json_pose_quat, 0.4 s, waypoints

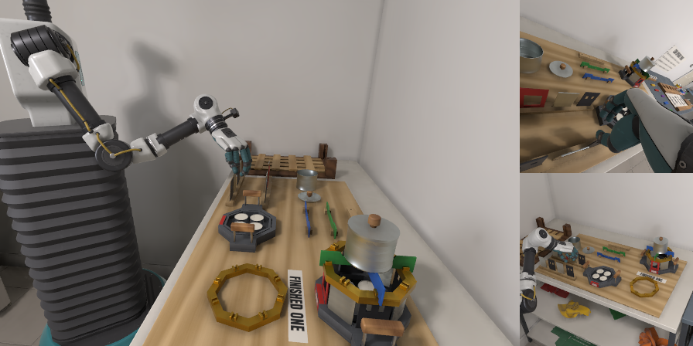R 483 -431 115, 7 -9 -99, 35 -93 11, 23, tips 15 28 124, 24 65 125, 6 66 125, -10 40 66, -21 39 60. Base. Camera 188 -1142 391, 43 83 -35, 89 -45 1
{"arm": {"position": [0.483, -0.431, 0.115], "rotation": [0.052, 0.982, 0.179, 0.028], "gripper": 0.023, "thumb": [0.015, 0.028, 0.124], "index": [0.024, 0.065, 0.125], "middle": [0.006, 0.066, 0.125], "ring": [-0.010, 0.040, 0.066], "little": [-0.021, 0.039, 0.060]}, "base": [0.000, 0.000, 0.000]}

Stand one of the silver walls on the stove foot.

{"arm": {"position": [0.534, -0.315, 0.115], "rotation": [0.044, 0.914, 0.403, 0.025], "index": [0.023, 0.066, 0.125], "middle": [0.006, 0.066, 0.126]}}
